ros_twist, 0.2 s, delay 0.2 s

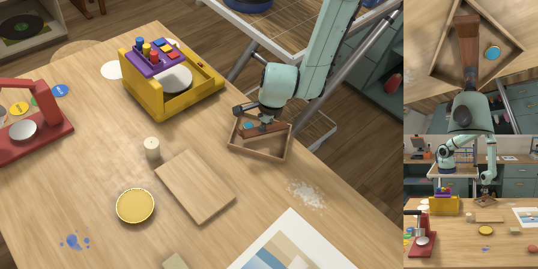R 494 284 46, 0 0 -100, -18 -98 0, 0. Camera 1031 604 797, -41 -44 -80, -78 63 5

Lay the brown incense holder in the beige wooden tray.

twist: {linear: {x: 0.000, y: 0.005, z: -0.039}, angular: {x: 0.00, y: 0.00, z: 0.00}}
gripper: {position: 0.000}
